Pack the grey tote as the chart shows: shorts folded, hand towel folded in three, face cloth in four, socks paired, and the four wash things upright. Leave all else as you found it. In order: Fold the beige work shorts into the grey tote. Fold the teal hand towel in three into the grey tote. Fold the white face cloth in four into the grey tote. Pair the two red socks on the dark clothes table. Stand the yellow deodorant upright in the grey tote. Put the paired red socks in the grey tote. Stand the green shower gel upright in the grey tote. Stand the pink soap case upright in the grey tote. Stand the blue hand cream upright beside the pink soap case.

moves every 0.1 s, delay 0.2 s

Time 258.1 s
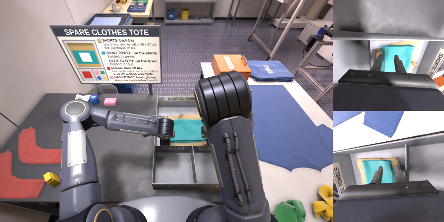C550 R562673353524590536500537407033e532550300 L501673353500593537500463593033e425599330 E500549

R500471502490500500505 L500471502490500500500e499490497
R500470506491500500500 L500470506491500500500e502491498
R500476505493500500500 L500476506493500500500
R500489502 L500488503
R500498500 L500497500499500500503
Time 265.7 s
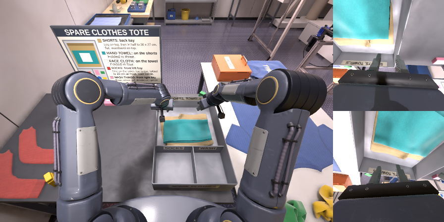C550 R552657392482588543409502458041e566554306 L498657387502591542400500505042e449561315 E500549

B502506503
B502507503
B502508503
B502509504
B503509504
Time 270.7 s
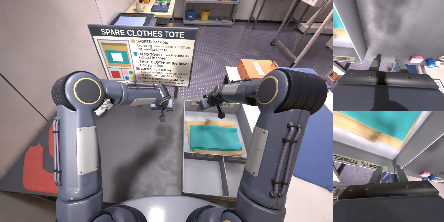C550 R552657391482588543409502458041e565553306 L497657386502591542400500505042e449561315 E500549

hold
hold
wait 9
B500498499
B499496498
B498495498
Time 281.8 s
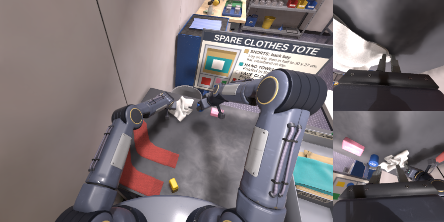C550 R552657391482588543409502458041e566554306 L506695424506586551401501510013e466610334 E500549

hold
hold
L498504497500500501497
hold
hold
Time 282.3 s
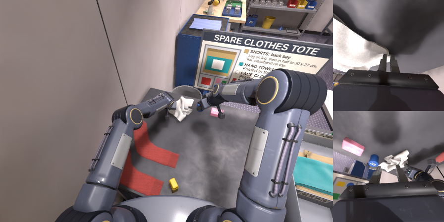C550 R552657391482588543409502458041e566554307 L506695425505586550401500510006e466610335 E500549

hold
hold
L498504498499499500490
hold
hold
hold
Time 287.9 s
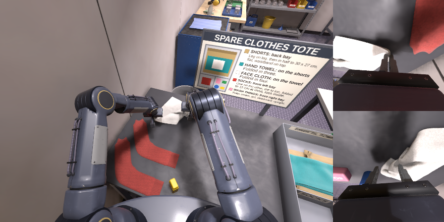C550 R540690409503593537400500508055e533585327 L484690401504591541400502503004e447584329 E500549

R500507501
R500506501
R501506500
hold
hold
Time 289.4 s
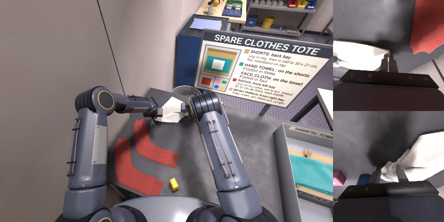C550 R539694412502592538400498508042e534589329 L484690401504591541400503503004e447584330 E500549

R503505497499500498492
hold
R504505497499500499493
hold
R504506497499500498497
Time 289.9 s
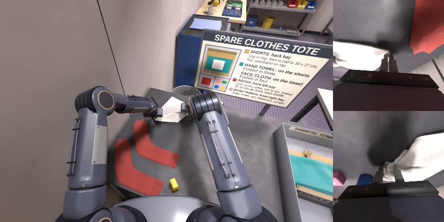C550 R539694412502592539400499508028e534589329 L484690401504591541400503503004e447584330 E500549

hold
R503505497499500498493
hold
R503506497498501499494
hold
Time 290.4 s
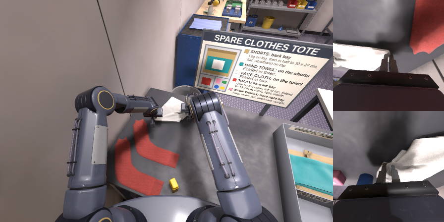C550 R539694412502592539400499508014e534589329 L484690401504591541400503503004e447584330 E500549

R504505497499500499500
hold
hold
hold
hold
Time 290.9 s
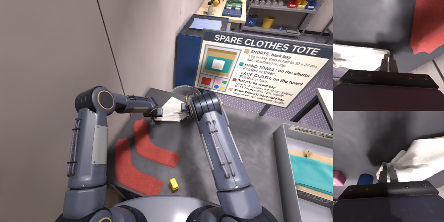C550 R539694412502592538400499508008e534589329 L484690401504591541400503503004e447584330 E500549

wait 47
R506504490499501499500 L501499499500502500500
R509503483498502499500 L501499499499504501500
R509502480 L501499498499505502500
R508501480498501500500 L501499497499505502500
R507500480497502500500 L502499497500505501500
R507499480498502500500 L502499498500505501500
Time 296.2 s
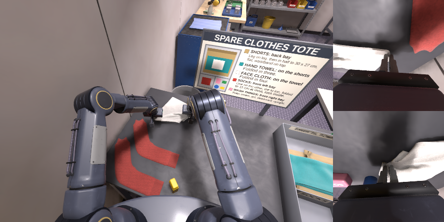C550 R542694407503593537400499510007e535586328 L484690401505592539400501509004e446585329 E500549

R506500480498502500500 L502499498499505502500
R505500480 L502499497499505502500
R504500480498501500500 L502500497500505501500
R504500480498502501500 L502500497500505501500
R503500479 L502499497499505502500
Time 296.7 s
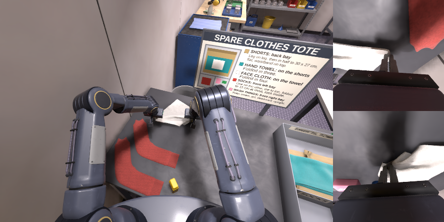C550 R544693397503594535401498513007e536579325 L485690400506592538402499518004e445585330 E500549

R503500479499502500500 L503499497499505502500
R502500479498502500500 L503499496499505501500
R502500479 L503499496500505501500
R501500480499501500500 L503499497500505501500
R500500480499502501500 L504499497499505502500
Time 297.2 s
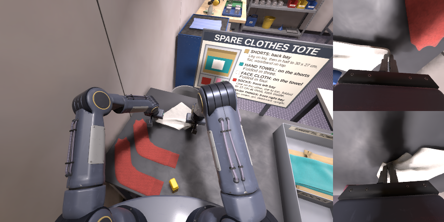C550 R545693387503595532401497516007e538574323 L487690398507593536404497527004e444586330 E500549

R499500481498502501500 L503500496499505502500
R499500481 L504500496500505501500
R499500480499502500500 L504499496500505501500
R498500480499502501500 L504499496500505501500
R498500481498502501500 L504499496499505501500
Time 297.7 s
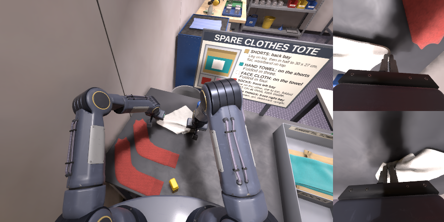C550 R545693377502595530402496519007e538570320 L489690397508593535407495535004e444586330 E500549

R498500481 L504499496499505502500
R497500482499502500500 L504499496500505502500
R496500481499502500500 L504499495500505501500
R496500481498501500500 L504499495499505501500
R496500482498501501500 L504500495499506501500
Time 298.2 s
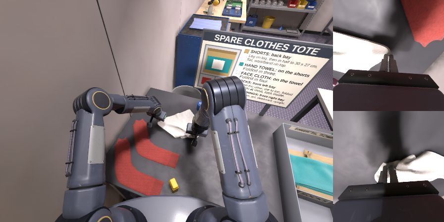C550 R544693367502596528403496523007e538566318 L491690395509594533410493544004e444587330 E500549

R496500482499502501500 L505500496500506501500
R496500482499502500500 L504500496500505501500
R495500482499502500500 L505499495500505502500
R495500483498502501500 L505499495499505502500
R495500482 L505499495499505501500
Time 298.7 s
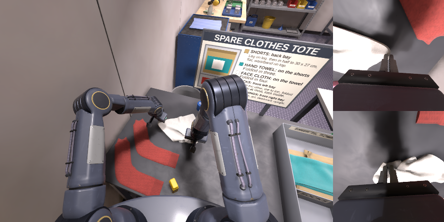C550 R541693358502596526403495526007e537563315 L493690393510595531415492552004e443587330 E500549

R495500484499501500500 L504500495500504501500
R496499490 L502500496500503501500
L501499498e497504501
R500500499
hold
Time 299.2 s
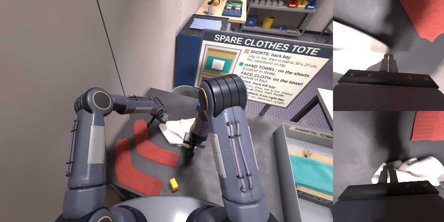C550 R539693351502597525404495528007e535561313 L495690392510595529419491558004e444587330 E500549

hold
hold
hold
L501499500
hold
hold
hold
R500500499500500500510
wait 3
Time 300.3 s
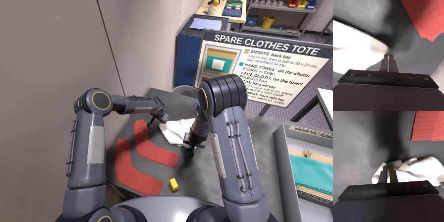C550 R539693351502597524404495528007e535561313 L495690392510595529419491558004e444588331 E500549

hold
hold
R500500499500500500517
hold
hold
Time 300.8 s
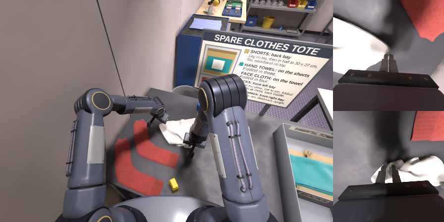C550 R539693351502597524404495528023e535562313 L495690392510595529419491558004e444588330 E500549

R500499499
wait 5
R501500499
hold
R500500500
hold
R500500499
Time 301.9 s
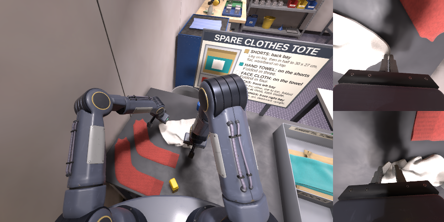C550 R539693351502597524404495528034e535561313 L495690392510595529419491558004e444588330 E500549

R500498499500500500506
R501488500500498500500
R501477502500495500512
R502475504500494499500
R503481506500494499500
R504488510500491499500
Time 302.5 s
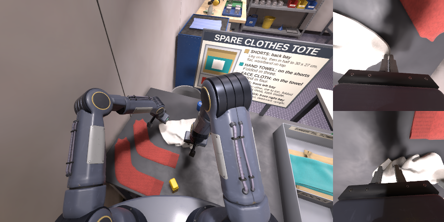C550 R539689351501597524403495524034e536558310 L495690392510595529419491558004e444588330 E500549

R505494513500487499500 L500500499
R506496517500485499500
R508497520499486499500e515506509
R509497524499486499500e515508510
R510498526500485499500e518509512
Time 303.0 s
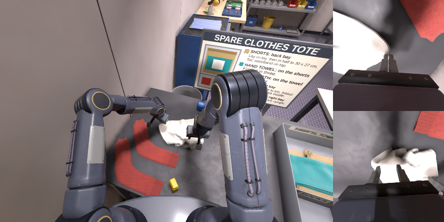C550 R542683358498597524400497505046e541555309 L495690392510595529419491558004e444588331 E500549

R511498527500485499500e519511512
R511498527500485500500e518512512
R510498527500485500500e517513512
R509498526500485499500e516514512
R508500524500485499500
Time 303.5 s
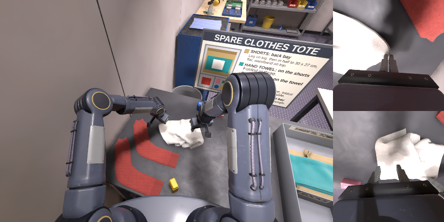C550 R547682372493597522403498478046e550560314 L495690392510595529419491558004e444588330 E500549

R508501522500485499500
R507502522500485500500
R506504522500485500500
R506506522500484499500 L500499499
R505506521500484499500
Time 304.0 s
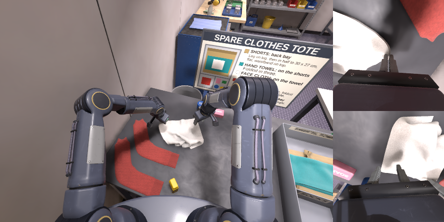C550 R551682385489598519413499451046e559568320 L495690392510595529419491558004e444588330 E500549

R504507521500485500500
R504507520501486500500
R502504512501491500500
R500500503
hold
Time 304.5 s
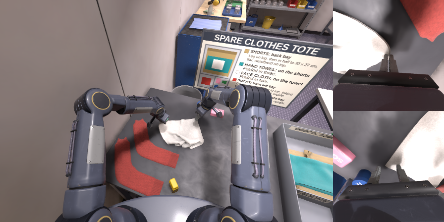C550 R554686397485598514430500428046e564580327 L495690392510595529419491558004e443588330 E500549

hold
R496508500500498500500
R492516502500495500500
R492518502500494500500
R494515501500494500500
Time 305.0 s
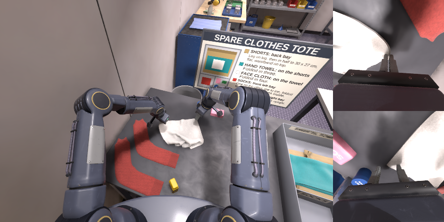C550 R554688399484598514433500426046e564583328 L495690392510595529419491558004e443588330 E500549

R496511500
R498508500
R499506500
R499504500
hold
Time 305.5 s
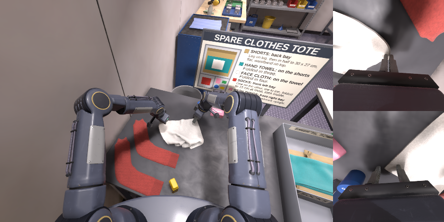C550 R551696400483598512439500421046e564590330 L495690392510595529419491558004e443588330 E500549

hold
R500504499501500499495
hold
hold
hold
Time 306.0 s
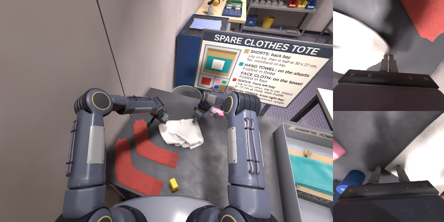C550 R551696400483598512439500421046e564590331 L495690392510595529419491558004e444588331 E500549

R500504499500500500495
hold
R501504499501500499494
hold
R501504499501501499496
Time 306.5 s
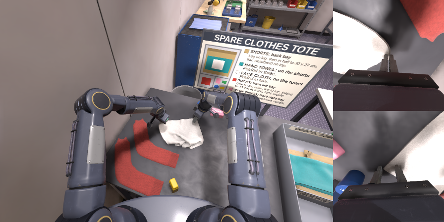C550 R551696400483598512439499421031e564590331 L495690392510595529419491558004e444588331 E500549

hold
R501504499501500500494
hold
R501504499500500499496
hold
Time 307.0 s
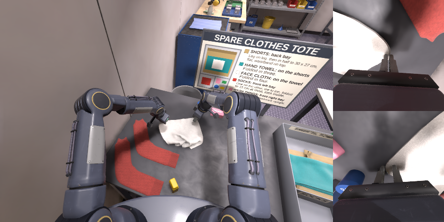C550 R551696400483598513439500421022e564590331 L495690392510595529419491558004e444588331 E500549

R501504499500500499494
R501504499501500500500
R501504499501500500496
hold
R501504499500500499497
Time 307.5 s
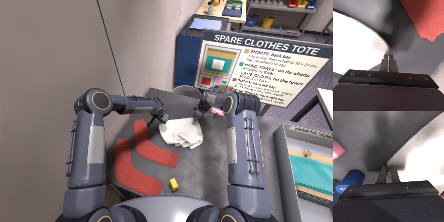C550 R551696400483598513439500421009e564590331 L495690392510595529419491558004e444588331 E500549

hold
R501504498
hold
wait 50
R500497496
R499491495
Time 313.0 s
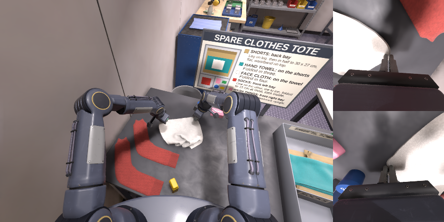C550 R551696401483598513439500421005e564590331 L495690392510595529419491558004e444588331 E500549

R497485495
R497484495
R498489496
hold
hold
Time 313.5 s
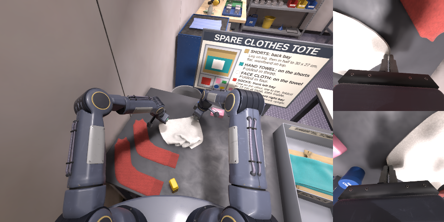C550 R550691399484598513439500421004e563585329 L495690392510595529419491558004e443588330 E500549

hold
R501488495502499501500 L501488495501500499500
R502476491503497503500 L502477492501500498500
R503469489504496503500 L502470491501500497500
R503472489504497503500 L502472491501501498500
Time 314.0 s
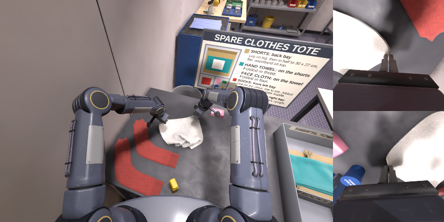C550 R550687397483597514440501420004e564583327 L496687390511595530419491558004e443586329 E500549

R503472490504497503500 L503472492501501498500
R503471490504496503500 L504472491501500498500
R504471489504496503500 L504471492501500498500
R505471489504496503500 L504470492501501498500
R504470490504496503500 L504471492500501498500
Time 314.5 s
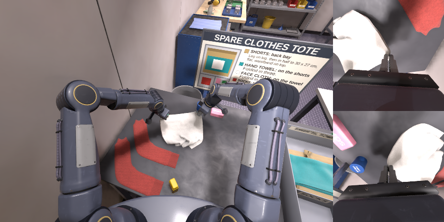C550 R552672392476595520445504416004e571569319 L497672386515594532419493558004e439575324 E500549

R504469490504496503500 L504470493501501497500e490489491
R505469489503496503500 L505470493501501497500e490489491
R505470489503495504500 L505470493502501497500e492489490
R506470490504495505500 L506470493502502497500
R506469490504495505500 L506470493502502497500
